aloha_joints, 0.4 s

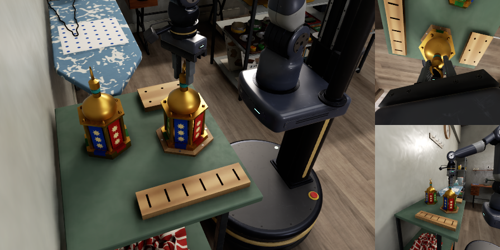R joints -16 19 88 1 73 168, 446 112 220, 0 1 -100, 47 -88 -1, 31. Torso joints 480. Base. Camera 671 752 683, -25 -68 -68, -94 34 0
[-0.276, 0.326, 1.538, 0.009, 1.277, 2.926, 0.28, 0.480, 0.000, 0.000, 0.000]

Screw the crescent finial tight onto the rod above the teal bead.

[-0.273, 0.326, 1.538, 0.012, 1.280, 2.923, 0.38, 0.480, 0.000, 0.000, 0.000]
